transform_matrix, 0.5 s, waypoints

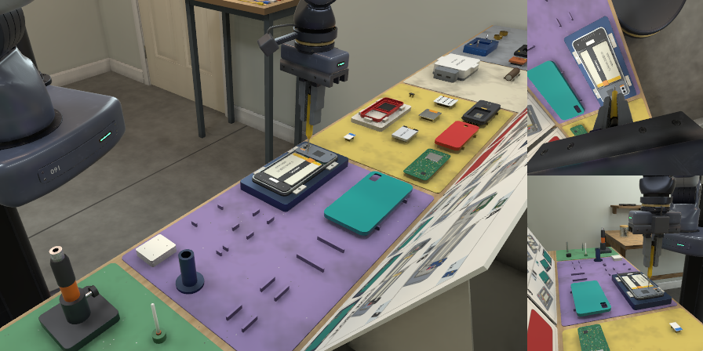R 511 236 101, 0 -1 -100, -91 42 0, 11. Base. Camera 713 -456 449, -33 77 -55, 92 38 -1
matrix: -0.422 -0.906 0.002 0.511 -0.906 0.422 -0.007 0.236 0.006 -0.005 -1.000 0.101; gripper: 0.011
base: 0.000 0.000 0.000

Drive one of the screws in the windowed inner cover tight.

matrix: 0.666 -0.746 0.004 0.508 -0.746 -0.666 -0.004 0.236 0.006 -0.001 -1.000 0.101; gripper: 0.000
